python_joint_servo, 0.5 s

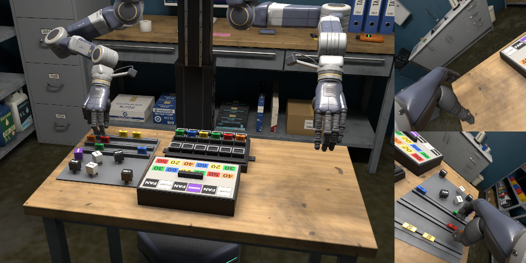R joints 77 63 -111 124 26 -67 58, 410 -210 955, 0 1 -100, 100 2 0, 34, tips 14 22 124, 24 71 126, 7 71 126, -10 40 66, -21 39 60. L joints 76 90 -91 79 88 -52 5, 548 455 1071, 0 -1 -100, -100 -1 0, 96, tips 15 12 123, 21 -106 124, 4 -106 125, -13 -107 122, -28 -104 102. Torso joints 663. Base. Camera 1526 317 1566, -87 -16 -46, -19 98 0
right.servo_j([1.337, 1.095, -1.930, 2.164, 0.452, -1.177, 1.009])
right.gripper.move(0.034)
right.move_thumb(0.014, 0.022, 0.124)
right.move_index(0.024, 0.071, 0.126)
right.move_middle(0.007, 0.071, 0.126)
right.move_ring(-0.010, 0.040, 0.066)
right.move_little(-0.021, 0.039, 0.060)
left.servo_j([1.323, 1.578, -1.594, 1.379, 1.536, -0.907, 0.090])
left.gripper.move(0.096)
left.move_thumb(0.015, 0.012, 0.123)
left.move_index(0.021, -0.106, 0.124)
left.move_middle(0.004, -0.106, 0.125)
left.move_ring(-0.013, -0.107, 0.122)
left.move_little(-0.028, -0.104, 0.102)
torso.move(0.663)
base.move(0.000, 0.000, 0.000)

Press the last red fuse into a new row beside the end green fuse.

right.servo_j([1.338, 1.081, -1.956, 2.147, 0.422, -1.163, 1.006])
right.gripper.move(0.023)
right.move_thumb(0.015, 0.026, 0.125)
right.move_index(0.023, 0.065, 0.126)
right.move_middle(0.007, 0.065, 0.126)
right.move_ring(-0.010, 0.040, 0.065)
